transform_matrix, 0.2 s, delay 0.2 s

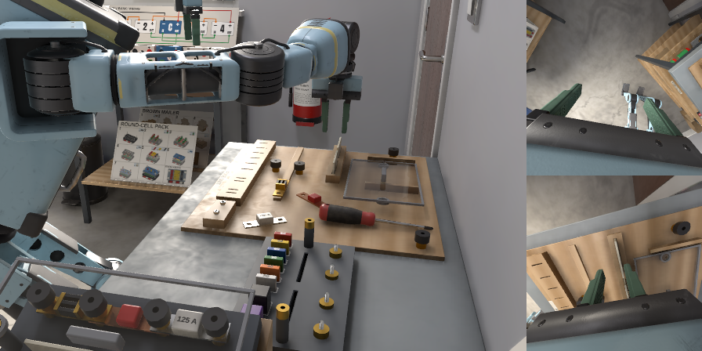R 658 -106 891, -1 -1 -100, 85 -52 0, 35. L 418 369 1046, 0 0 -100, 0 -100 0, 110. Base. Camera 128 -1147 1255, 29 87 -39, 95 -32 0
right matrix: 0.523 0.852 -0.006 0.658 0.852 -0.523 -0.010 -0.106 -0.012 0.000 -1.000 0.891; gripper: 0.035
left matrix: 1.000 0.001 0.000 0.418 0.001 -1.000 0.001 0.369 0.000 -0.001 -1.000 1.046; gripper: 0.110
base: 0.000 0.000 0.000

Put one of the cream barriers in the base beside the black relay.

right matrix: 0.522 0.853 0.002 0.667 0.853 -0.522 -0.010 -0.106 -0.007 0.006 -1.000 0.891
left matrix: 1.000 0.001 0.000 0.418 0.001 -1.000 0.000 0.369 0.000 0.000 -1.000 1.046
